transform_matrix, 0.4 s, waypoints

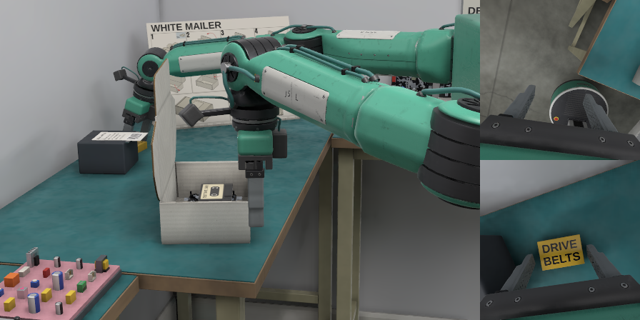R 831 -571 27, 30 -13 -94, -37 -93 1, 86. L 537 279 142, 0 0 -100, -1 -100 0, 80. Base. Camera 549 1372 524, 1 -96 -27, -100 0 -2
right matrix: 0.879 -0.370 0.301 0.831 -0.346 -0.929 -0.132 -0.571 0.329 0.012 -0.944 0.027; gripper: 0.086
left matrix: 1.000 -0.009 0.002 0.537 -0.009 -1.000 -0.002 0.279 0.002 0.002 -1.000 0.142; gripper: 0.080
base: 0.000 0.000 0.000

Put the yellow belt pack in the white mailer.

right matrix: 0.880 -0.366 0.303 0.831 -0.339 -0.931 -0.138 -0.571 0.333 0.019 -0.943 0.017; gripper: 0.059
left matrix: 1.000 -0.009 0.003 0.536 -0.009 -1.000 -0.002 0.279 0.003 0.002 -1.000 0.142
